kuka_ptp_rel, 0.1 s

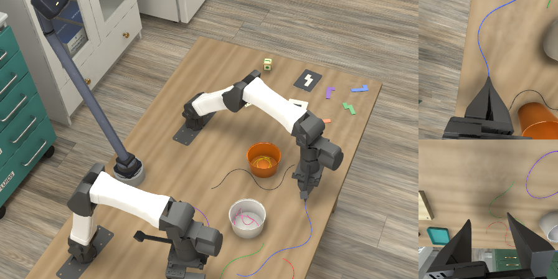R joints 11 18 82 77 90 -11, 377 -245 929, 5 1 -100, -37 93 -1, 75. L joints 9 49 50 76 87 110, 554 167 864, 9 -8 -99, -98 -19 -8, 0. Camera 928 -766 2318, -39 52 -76, 84 54 -7

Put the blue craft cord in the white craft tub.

L: PTP_REL {A1 0.52, A2 -1.95, A3 -0.65, A4 0.07, A5 0.48, A6 -1.39}
